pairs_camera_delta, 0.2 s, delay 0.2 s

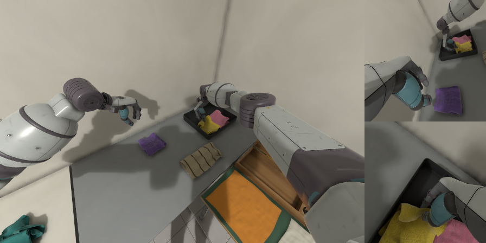R 170 -13 1001, 33 91 24, -52 -4 86, 3, tips 17 49 152, 30 71 153, 6 74 154. L -247 -10 619, 3 68 73, -35 69 -63, 24, tips 21 -36 153, 30 -81 155, 6 -81 154. Base. Head -10 42. Camera 1514, 0 -74 -67

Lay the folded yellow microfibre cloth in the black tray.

R: position x=+0 y=+0 z=+0 grip=+30 thumb thumb_x=+5 thumb_y=-19 thumb_z=+1 index index_x=-1 index_y=+13 index_z=+3 middle middle_x=+0 middle_y=+9 middle_z=+0 | L: grip=-1 thumb thumb_x=+0 thumb_y=+1 thumb_z=+0 index index_x=+0 index_y=+0 index_z=+0 middle middle_x=+0 middle_y=+0 middle_z=+0 | base forward=+0 left=+0 turn_left=+0.0 | head pan=-0.1 tilt=+0.0
